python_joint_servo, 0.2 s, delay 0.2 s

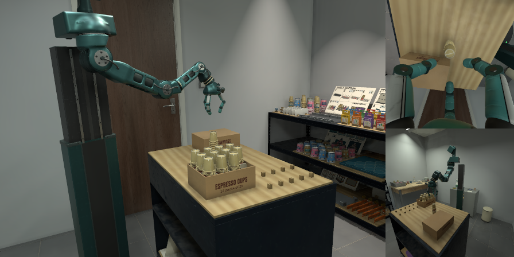R joints -90 58 58 -23 -84 -146, 120 615 293, 0 0 -100, -61 -79 0, 62, tips 0 -39 152, 34 20 153, -34 19 152. Torso joints 773. Base. Camera 1177 -470 534, -73 65 -22, 67 74 -5
arm.servo_j([-1.575, 1.019, 1.016, -0.406, -1.463, -2.555])
arm.gripper.move(0.062)
arm.move_thumb(0.000, -0.039, 0.152)
arm.move_index(0.034, 0.020, 0.153)
arm.move_middle(-0.034, 0.019, 0.152)
torso.move(0.773)
base.move(0.000, 0.000, 0.000)

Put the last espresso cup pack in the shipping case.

arm.servo_j([-1.574, 1.025, 1.017, -0.405, -1.469, -2.557])
arm.move_thumb(0.000, -0.040, 0.152)
arm.move_index(0.034, 0.020, 0.152)
torso.move(0.730)
